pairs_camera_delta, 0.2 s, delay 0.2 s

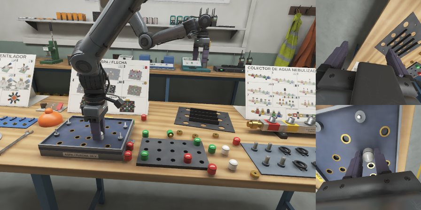R -213 105 622, -4 92 38, -4 38 -92, 31. L 249 -273 1030, -4 92 38, 30 37 -88, 94. Base. Camera 399, 4 -92 -38

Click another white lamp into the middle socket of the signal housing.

R: position x=+12 y=-29 z=-12 | L: position x=+0 y=+0 z=+0 | base forward=+0 left=+0 turn_left=+0.0
